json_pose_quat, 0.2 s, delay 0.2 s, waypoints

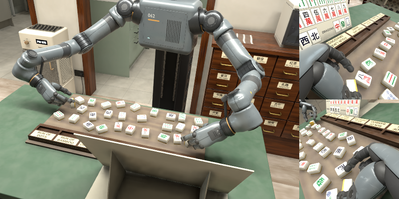R 533 -283 62, -63 51 -59, 72 67 -18, 26, tips 17 17 124, 26 75 125, 6 44 71, -13 40 63. L 560 274 62, -44 -56 -70, -86 49 16, 26, tips 17 -17 124, 26 -76 125, 6 -43 71, -13 -40 64. Base. Camera 1302 377 675, -79 -29 -53, -37 93 5
{"right": {"position": [0.533, -0.283, 0.062], "rotation": [0.440, -0.392, -0.802, -0.101], "gripper": 0.026, "thumb": [0.017, 0.017, 0.124], "index": [0.026, 0.075, 0.125], "middle": [0.006, 0.044, 0.071], "ring": [-0.013, 0.040, 0.063]}, "left": {"position": [0.560, 0.274, 0.062], "rotation": [0.365, 0.489, -0.782, 0.129], "gripper": 0.026, "thumb": [0.017, -0.017, 0.124], "index": [0.026, -0.076, 0.125], "middle": [0.006, -0.043, 0.071], "ring": [-0.013, -0.040, 0.064]}, "base": [0.000, 0.000, 0.000]}

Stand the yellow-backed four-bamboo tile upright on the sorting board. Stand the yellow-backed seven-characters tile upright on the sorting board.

{"right": {"position": [0.526, -0.265, 0.065], "rotation": [0.417, -0.395, -0.814, -0.092], "gripper": 0.027, "thumb": [0.017, 0.016, 0.124], "middle": [0.006, 0.044, 0.073], "ring": [-0.013, 0.040, 0.067]}, "left": {"position": [0.562, 0.234, 0.067], "rotation": [0.245, 0.470, -0.845, 0.077], "gripper": 0.027, "thumb": [0.017, -0.016, 0.124], "middle": [0.006, -0.044, 0.074], "ring": [-0.013, -0.040, 0.067]}, "base": [0.000, 0.000, -0.001]}
